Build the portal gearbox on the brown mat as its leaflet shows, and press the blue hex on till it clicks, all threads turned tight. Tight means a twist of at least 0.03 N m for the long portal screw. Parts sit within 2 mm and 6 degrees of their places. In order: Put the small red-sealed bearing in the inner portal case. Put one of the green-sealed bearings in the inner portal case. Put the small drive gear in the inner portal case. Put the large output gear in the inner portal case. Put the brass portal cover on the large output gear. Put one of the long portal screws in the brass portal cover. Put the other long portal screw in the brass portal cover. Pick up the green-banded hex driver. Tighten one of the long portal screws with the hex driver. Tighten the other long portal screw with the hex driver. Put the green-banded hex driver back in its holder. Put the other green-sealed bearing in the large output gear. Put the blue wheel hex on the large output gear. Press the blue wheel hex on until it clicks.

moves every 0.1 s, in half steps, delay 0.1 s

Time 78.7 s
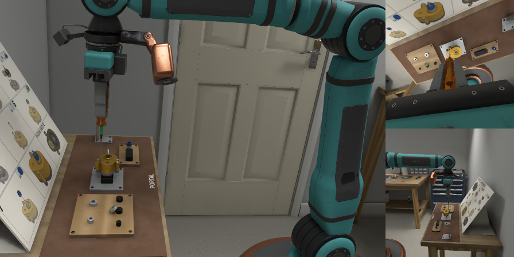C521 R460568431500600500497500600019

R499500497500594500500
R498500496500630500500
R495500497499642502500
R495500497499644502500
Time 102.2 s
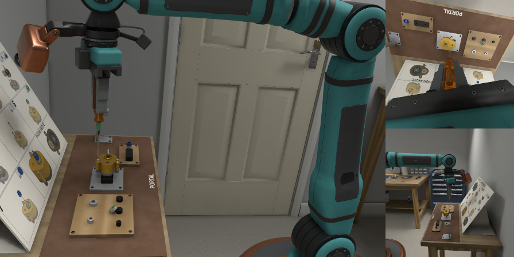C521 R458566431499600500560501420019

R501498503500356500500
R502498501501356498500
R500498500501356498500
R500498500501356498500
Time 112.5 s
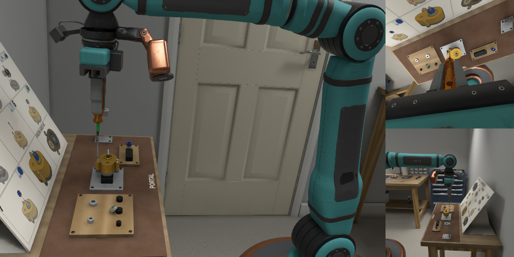C521 R458567431500600500497500600019

hold
hold
R502502501
R500506500
hold
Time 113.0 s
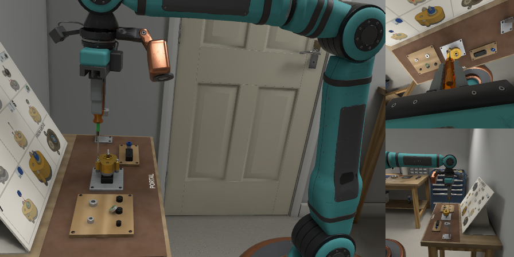C521 R458567431501600500497500600019

hold
hold
R503500499501546503500
R502500501501592503500
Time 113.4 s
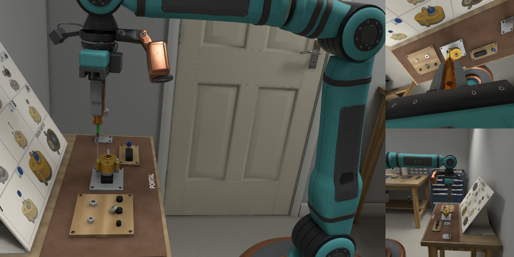C521 R458567431501600500498500600019

R503500502501630503500
R503500502499642502500
R503500502501644503500
R503500502502644501500
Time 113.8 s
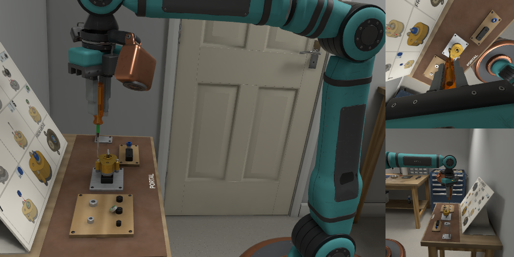C521 R458567431500600500563500578019

R504500500502644501500
R504500500502646501500
R504500500502646501500
R504500500502646501500
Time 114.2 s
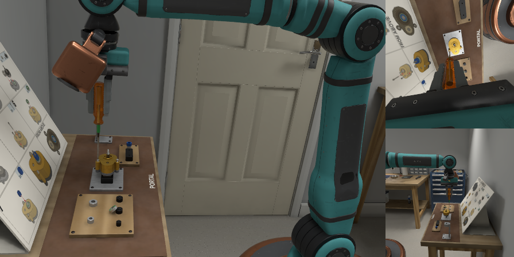C521 R458567431500600500600500506019

R503500499502644501500
R503500499500644500500
R503500499500644500500
R503500499500644500500
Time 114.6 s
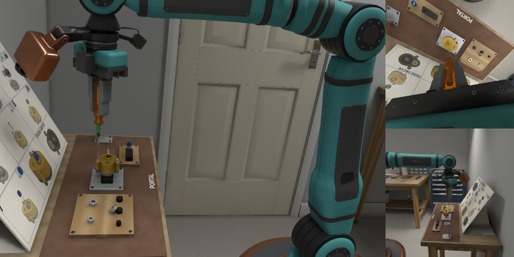C521 R458567431500600500571500430019

R503500499501644498500
R501500498501644498500
R501500498501644498500
R501500498500644500500
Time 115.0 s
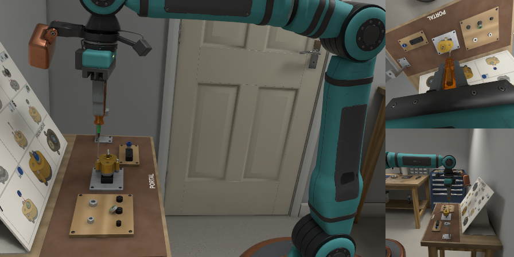C521 R458567431500600500496500400019

R501500498500644500500
R500500500500644500500
R500500500500644500500
R500500500500644500500
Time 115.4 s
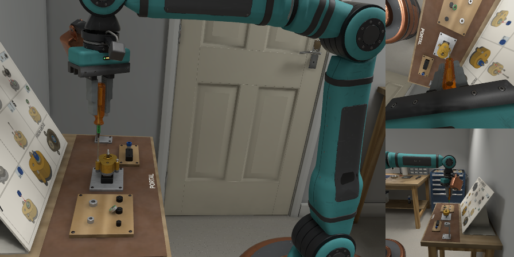C521 R458568431500600500423500436019

R500500500500644500500
R500500500500644500500
R502500501500644500500
R501500503500644500500
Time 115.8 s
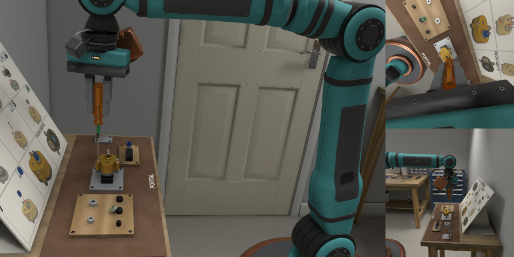C521 R458568431500600501401500514019

R501500503499644502500
R501500503499636502500
R502500501500598500500
R502500501500554500500
